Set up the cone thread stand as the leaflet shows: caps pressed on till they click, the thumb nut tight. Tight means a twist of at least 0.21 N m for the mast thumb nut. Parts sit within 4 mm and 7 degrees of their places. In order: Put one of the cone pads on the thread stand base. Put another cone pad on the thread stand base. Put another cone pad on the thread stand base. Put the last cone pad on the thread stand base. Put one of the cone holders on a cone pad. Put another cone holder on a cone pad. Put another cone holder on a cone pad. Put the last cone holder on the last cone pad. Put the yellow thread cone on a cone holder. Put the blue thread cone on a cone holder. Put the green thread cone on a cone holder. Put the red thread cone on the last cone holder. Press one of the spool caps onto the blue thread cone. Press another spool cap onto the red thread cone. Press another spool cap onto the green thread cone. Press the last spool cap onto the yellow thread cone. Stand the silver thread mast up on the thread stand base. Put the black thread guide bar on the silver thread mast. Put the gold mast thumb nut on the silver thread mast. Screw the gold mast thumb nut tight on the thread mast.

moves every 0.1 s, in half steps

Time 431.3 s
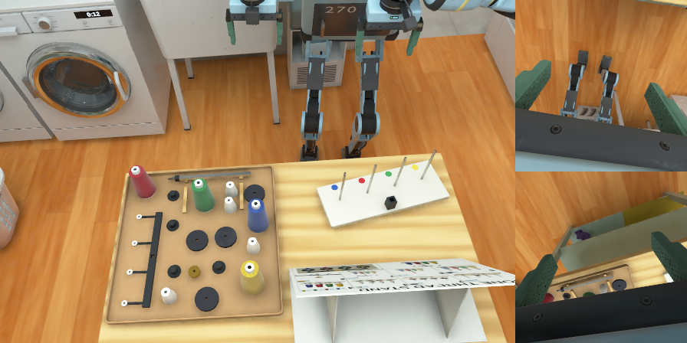C556 R485683479500600500600500494110e434622537 L563677456501600500400501506110e634648464

hold
hold
R496500496498500500500
R493498489494502500500
R487496481490504499500
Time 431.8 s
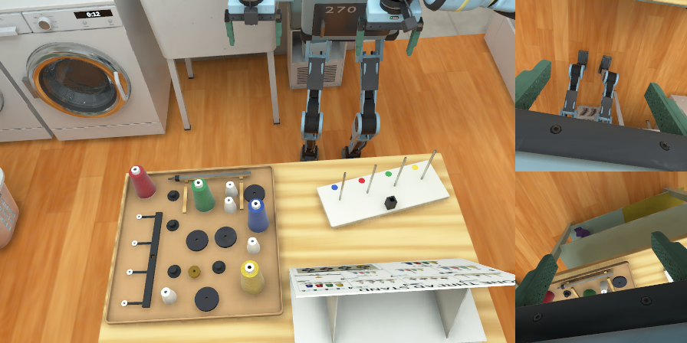C556 R484683477500600497600499493110e433622538 L563677456501600500400501506110e634648464

R482492475486506499500e495502514
R474490468482508499500e497502518
R469488461480510498500e492508519
R461486455476510498500e488512521
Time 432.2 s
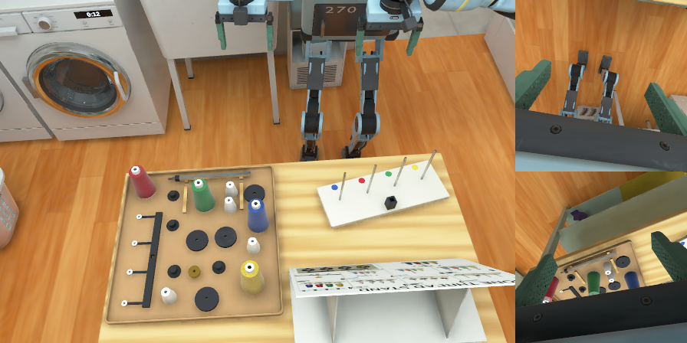C556 R478681469501599483599497486110e432623541 L563677456501600500400501506110e634648464

R454482450472510500500e486512525
R446478446468512499500e486514527
R438472443466514501500e486518529
R430468442462514501500e484522531
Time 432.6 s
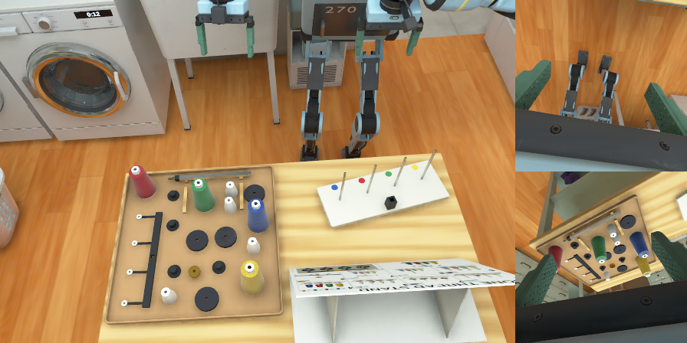C556 R465675457498592460597492479110e429627547 L563677456501600500400501506110e634648464

R422464444460514501500e481526533
R414460445460514503500e481528533
R408456447458512505500e484532531
R404454450455512507500e482536531
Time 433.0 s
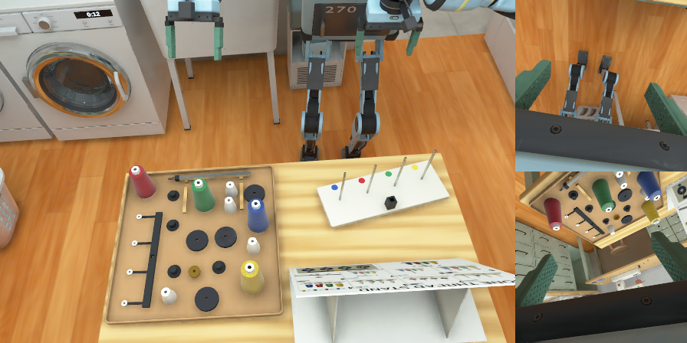C556 R446666446492575434595486473110e425633553 L563677456501600500400501506110e634648464

R397452456455512509500e482540529
R395452460455512513500e482542525
R398456466457510515500e482546521
R400456470457508515500e480550519
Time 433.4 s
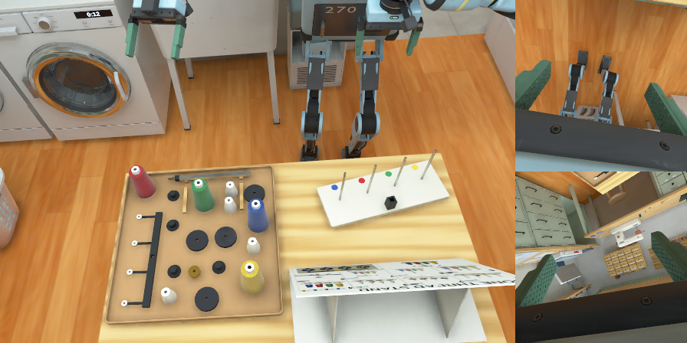C556 R424656438481549415594485470110e421642559 L563677456501600500400501506110e634648464

R404460474459506517500e481554513
R412466477460502521500
R423474478464500523500
R438476477466498525500e486554497
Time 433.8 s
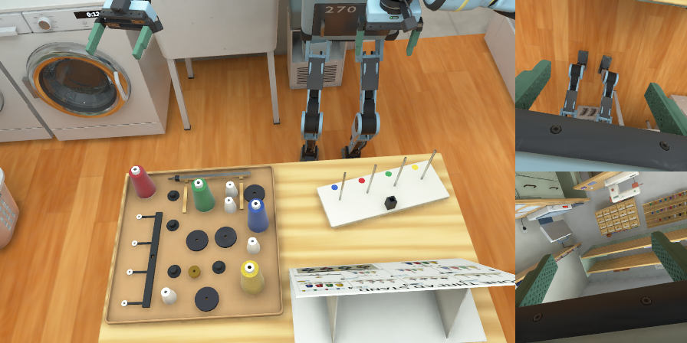C556 R405649433475520405596491473110e417653561 L563677456501600500400501506110e634648464

R452482476470494530500e487558491
R468488473471490532500e487558481
R486492471475488536500e490550475
R506496468481484543500e492544473
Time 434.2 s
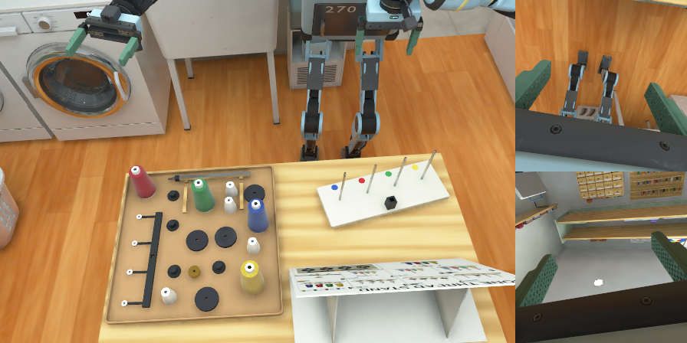C556 R399647428481495402597512480110e415665557 L563677456501600500400501506110e634648464

R521500468484482547500
R533500466486480553500
R545506469489480557500
R552512472491478561500
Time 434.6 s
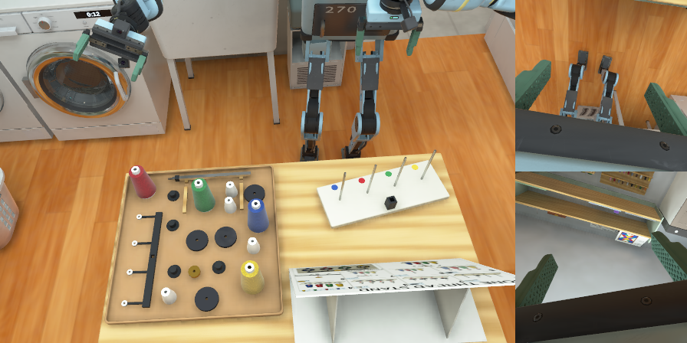C556 R407648421501482402587549492110e414671551 L563677456501600500400501506110e634648464

R558518474495478564500
R560526477497478566500
R560534479499478568500
R556544482503478568500e502504472 Le500500502
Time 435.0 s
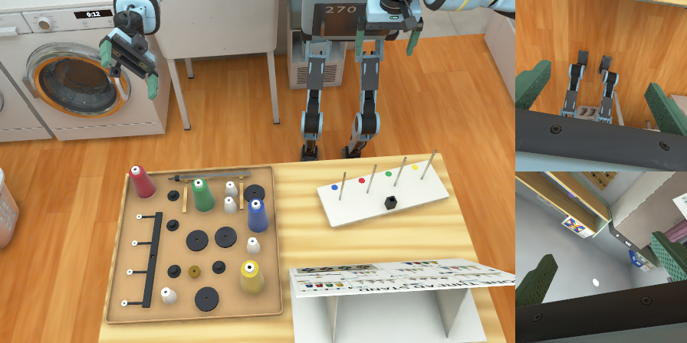C556 R420655416525488404553585503110e414675545 L563677456501600500400501506110e634648464

R551554486505478569500e500500474
R545556489505478569500e500498474
R537568491509478569500e502500474
R529568492511478567500e504500474
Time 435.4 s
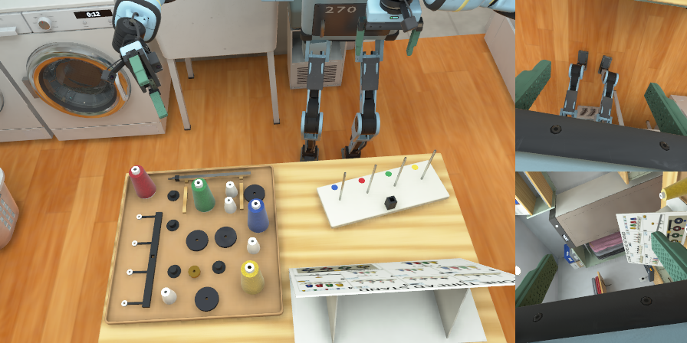C556 R429668414541510409503599512110e415675539 L563677456501600500400501506110e634648464

R518572495513480563500e504500478
R508574499513480563500e504496480
R496570502515482561500e504492478
R490566503516484557500e504492478
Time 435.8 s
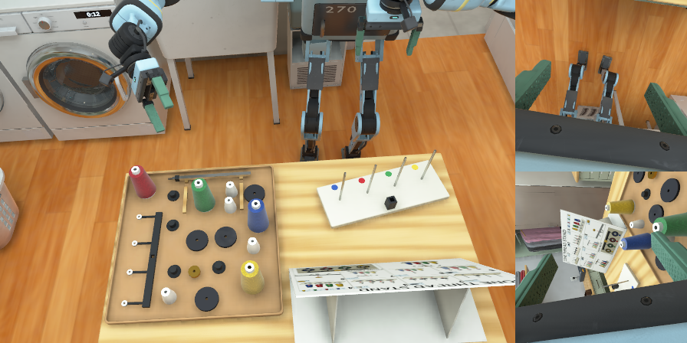C556 R430683413542539418456588519110e416674534 L563677456501600500400501506110e634648464

R480562504516486555500e504492480
R473558508518488554500e504492478
R467548509518490550500e504490480
R461542511518490546500
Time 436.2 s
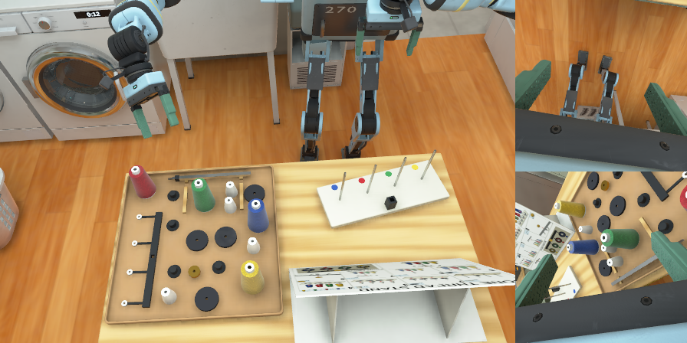C556 R425694415531561427427565523110e416672530 L563677456501600500400501506110e634648464

R459536511519492544500
R457530513519494542500
R457524513517494539500
R459516513515496535500
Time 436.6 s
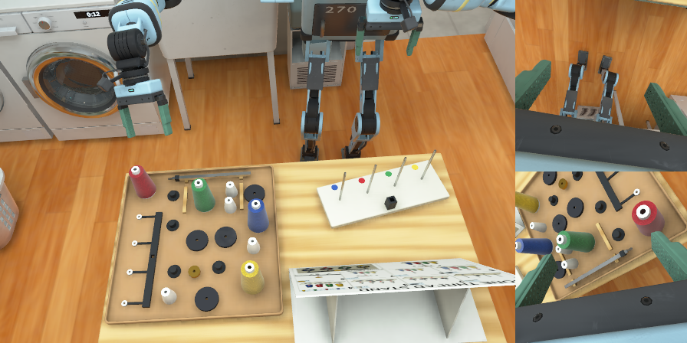C556 R415702418510578439409532526110e417671527 L563677456501600500400501506110e634648464

R459512513516498531500e503486490
R463508513514498527500
R467504511512498523500
R471504512510500521500
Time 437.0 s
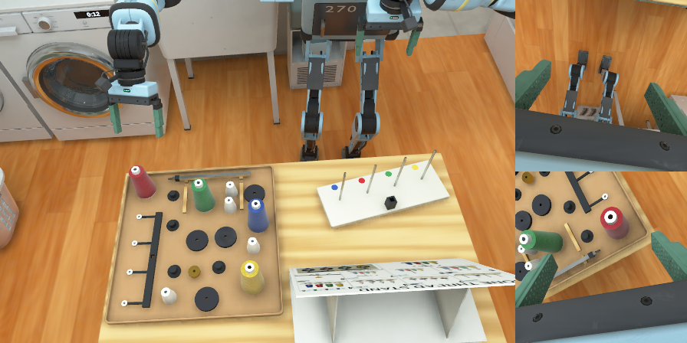C556 R407703420495585447404511527110e418669525 L563677456501600500400501506110e634648464

R473500508509500517500
R479500506507500513500
R485500507507500511500
R490500503
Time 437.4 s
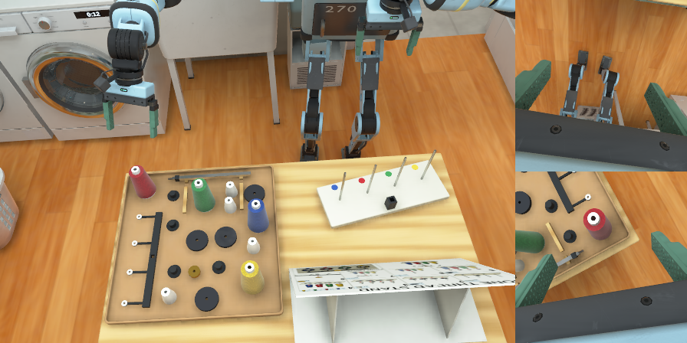C556 R403703422487587452404501527110e419668524 L563677456501600500400501506110e634648464

R494500502502500504500
hold
hold
hold
B501499502
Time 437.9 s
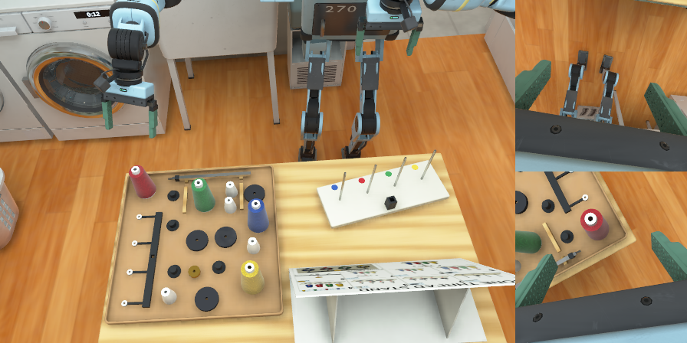C556 R402704422486587452404500527110e419668524 L563677456501600500400501506110e634648464

B502495508
B505490517
B509484526
R498502498 B512479534
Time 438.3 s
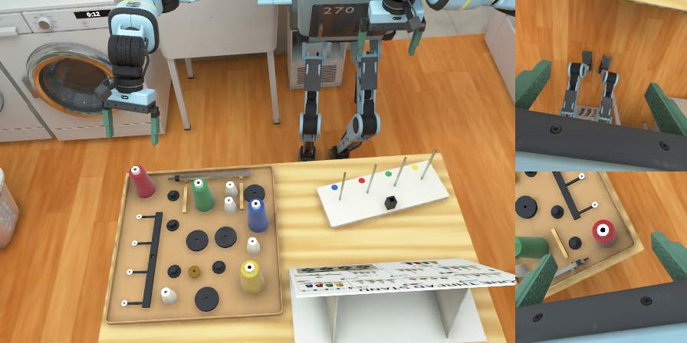C556 R405703413489586451403500522110e417668515 L564677454501600500400501501110e634648465

B514474542
B516471549
B518468553
B519466556
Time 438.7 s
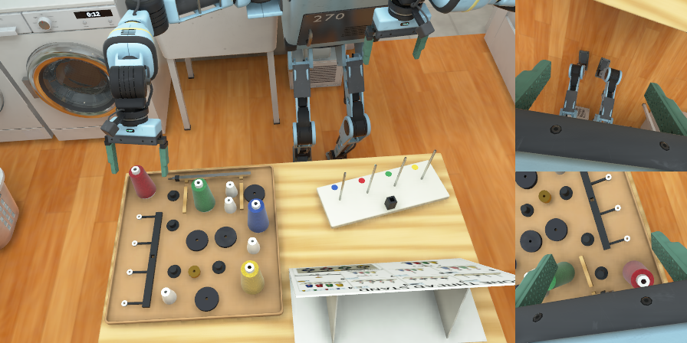C556 R416703386496587450400500508110e412668489 L567677449501600500401501487110e635648470

B520465558
B520466559
B519467557
B518468553
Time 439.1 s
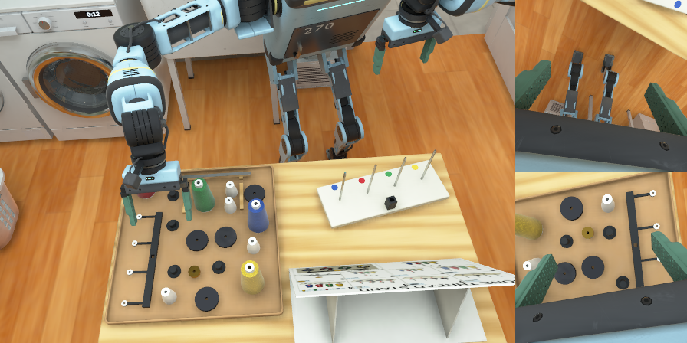C556 R434703355505587450400500491110e413668456 L571677443501600500405501470110e635648477

B517471549
B514475543
B511479535
B509484527
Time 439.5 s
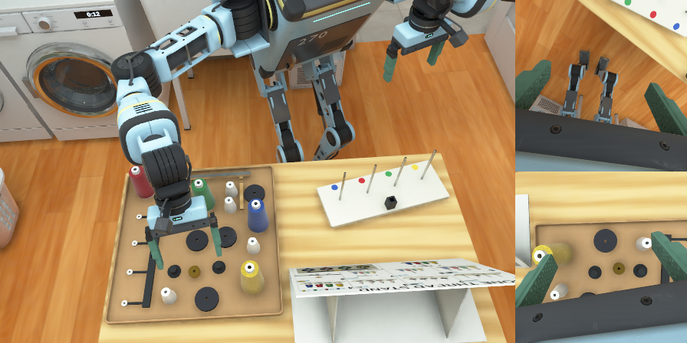C556 R451704334511587451403500478110e417668431 L575677440501600500409501458110e634648481

B506489518
B503494509
hold
hold
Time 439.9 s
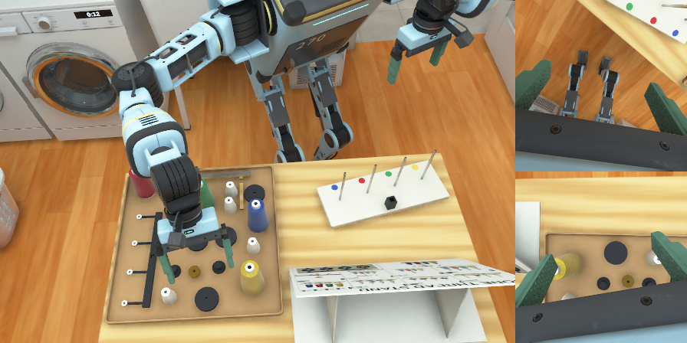C556 R456704329513587452403500474110e418668424 L577677439501600500411501455110e634648482

hold
hold
hold
R498526500500500500460 L515500493499498510500e517496515
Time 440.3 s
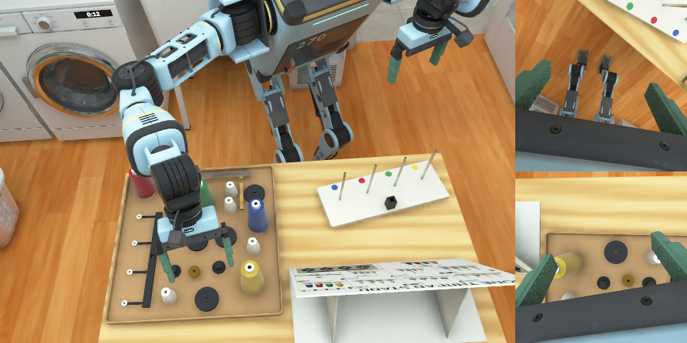C556 R456703329513587452403500474110e418668425 L577677439501600500411501455110e634648482

R496554502 L529500486500494520500e534500529
R496578502 L542500481500492526500e542514531
R494590500 L546500480500492530500
R492598501 L550500478499492534500
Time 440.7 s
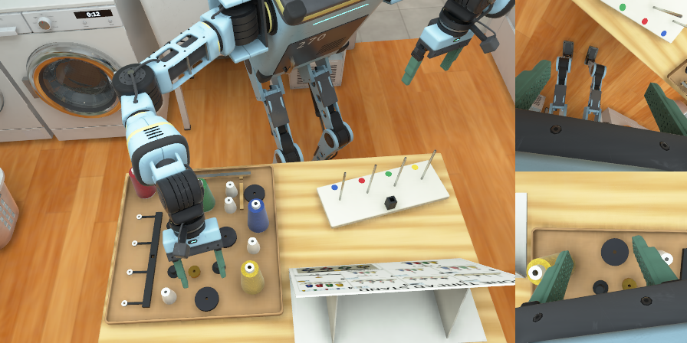C556 R455719329512587452403499474070e417672425 L584677436483598500415485450110e642650488

R494594502 L552500476501490534500
R496578502500500498500 L552498476501490534500
R496558500 L552498476499492534500
R498530500 L552498474499492536500
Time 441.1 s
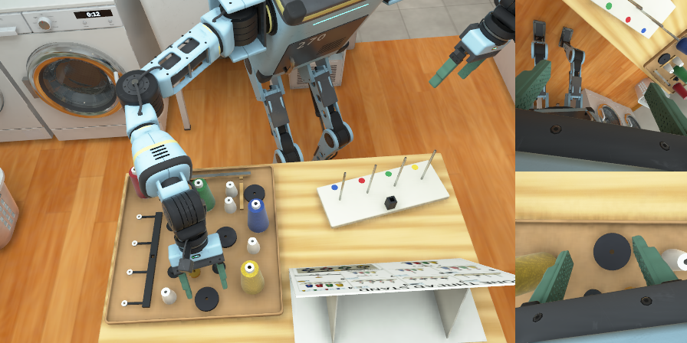C556 R453736329513587452403500475070e417677425 L596677430458591498425464445110e650659494

L552496476501490536500
R500500502 L554496476501490534500
L554496474499490534500
L554496474499490534500
